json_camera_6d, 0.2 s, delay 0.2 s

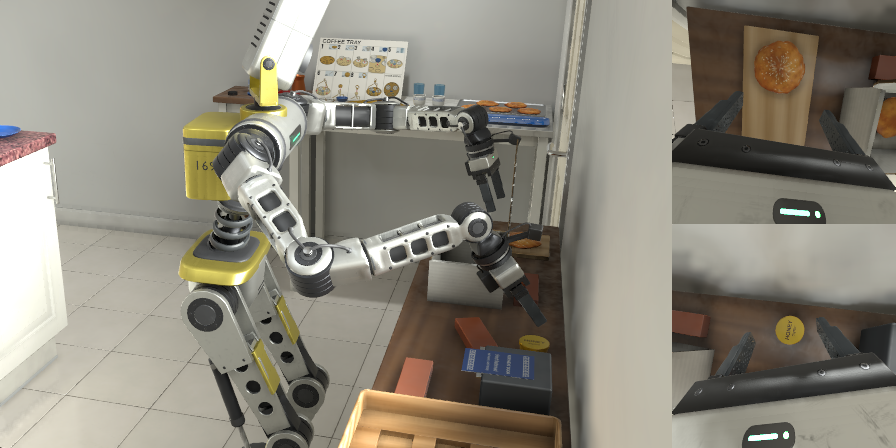R 356 152 1453, 57 74 34, 11 35 -93, 86. L 394 -59 1953, 31 93 20, -38 31 -87, 107. Base. Camera 732, 2 -94 -35
{"right": {"position": [0.356, 0.152, 1.453], "rotation": [0.813, -0.570, -0.119, 0.107, 0.347, -0.932], "gripper": 0.086}, "left": {"position": [0.394, -0.059, 1.953], "rotation": [0.873, -0.197, -0.445, -0.375, 0.311, -0.873], "gripper": 0.107}, "base": [0.000, 0.000, 0.000]}

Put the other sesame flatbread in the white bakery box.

{"right": {"position": [0.356, 0.152, 1.453], "rotation": [0.813, -0.570, -0.119, 0.107, 0.347, -0.932], "gripper": 0.086}, "left": {"position": [0.454, -0.035, 1.957], "rotation": [0.864, -0.195, -0.465, -0.395, 0.312, -0.864], "gripper": 0.107}, "base": [0.000, 0.000, 0.000]}
